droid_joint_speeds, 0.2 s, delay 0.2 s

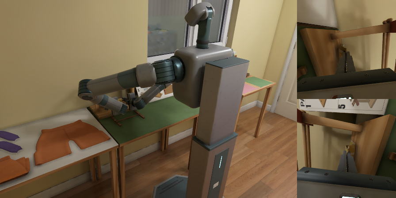R joints 63 -6 -115 78 -8 -90 26, 695 131 861, 96 -3 -26, -26 1 -97, 4. L joints 69 44 -123 105 -31 -71 36, 700 273 862, 97 -2 -25, 25 -1 97, 3. Torso joints 774. Base. Camera -695 867 1622, 73 -52 -44, -57 -82 2

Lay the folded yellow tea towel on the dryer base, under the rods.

[0.00, 0.07, 0.22, 0.13, 0.47, 0.10, -0.22, 0.99, 0.16, 0.05, 0.01, 0.14, 0.72, 0.26, -0.38, 0.98, -0.004, 0.000, 0.000, 0.00]
